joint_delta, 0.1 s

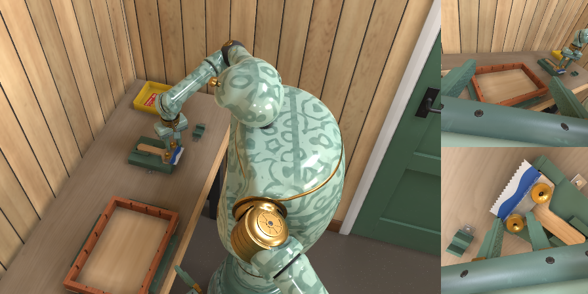R joints 38 70 -61 119 91 -94 130, 337 -339 919, 0 0 -100, 81 59 0, 34. L joints -65 41 47 139 -51 45 -97, 272 298 1129, 67 -72 -15, -73 -68 3, 110. Torso joints 419. Base. Camera 102 727 2138, 4 -66 -75, -100 -6 1

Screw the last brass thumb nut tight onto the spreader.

R499500502500499499222500 B500500500
